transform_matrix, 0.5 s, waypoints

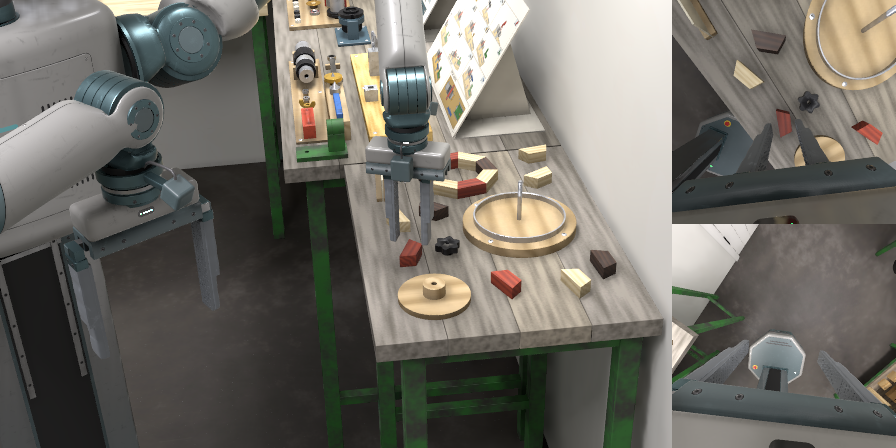R 442 -8 1080, 0 0 -100, 0 -100 0, 128. L 196 559 851, 0 0 -100, 83 56 0, 43. Base. Camera 1359 -376 1760, -71 48 -51, 59 81 -6
right matrix: 1.000 0.000 -0.002 0.442 0.000 -1.000 -0.002 -0.008 -0.002 0.002 -1.000 1.080; gripper: 0.128
left matrix: -0.564 0.826 0.004 0.196 0.826 0.564 0.000 0.559 -0.002 0.003 -1.000 0.851; gripper: 0.043
base: 0.000 0.000 0.000

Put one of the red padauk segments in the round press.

right matrix: 1.000 0.000 -0.001 0.442 0.000 -1.000 -0.001 -0.008 -0.001 0.001 -1.000 1.080
left matrix: -0.564 0.826 0.004 0.196 0.826 0.564 0.001 0.560 -0.001 0.004 -1.000 0.826
